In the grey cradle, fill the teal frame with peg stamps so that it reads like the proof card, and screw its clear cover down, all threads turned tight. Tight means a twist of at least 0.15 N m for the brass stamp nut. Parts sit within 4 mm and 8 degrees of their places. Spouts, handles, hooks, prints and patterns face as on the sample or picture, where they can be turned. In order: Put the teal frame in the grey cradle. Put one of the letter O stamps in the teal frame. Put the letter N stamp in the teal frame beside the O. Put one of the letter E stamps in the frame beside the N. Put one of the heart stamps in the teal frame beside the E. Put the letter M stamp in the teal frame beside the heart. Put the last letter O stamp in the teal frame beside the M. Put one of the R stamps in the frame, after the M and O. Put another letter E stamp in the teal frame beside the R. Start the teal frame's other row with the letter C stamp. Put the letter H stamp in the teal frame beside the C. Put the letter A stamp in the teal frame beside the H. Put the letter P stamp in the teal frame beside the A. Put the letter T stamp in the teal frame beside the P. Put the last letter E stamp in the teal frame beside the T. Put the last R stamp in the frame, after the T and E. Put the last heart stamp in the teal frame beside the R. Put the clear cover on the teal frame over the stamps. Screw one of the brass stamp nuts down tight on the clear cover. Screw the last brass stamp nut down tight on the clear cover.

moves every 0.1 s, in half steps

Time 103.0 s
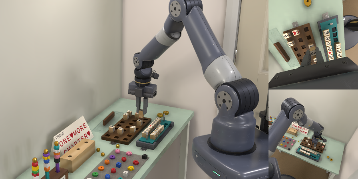C519 R512682691499600500592501460019e546560646

R586500461
R582502462
R568506469
R546508479
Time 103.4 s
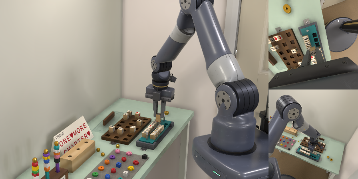C519 R529682683500600500592500461019e554554644

R523504488
R506500497
hold
hold
hold
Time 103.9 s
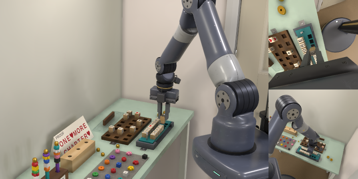C519 R532683682500600500592500461019e555553644

hold
R498500500
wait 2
R500502498
R500516498
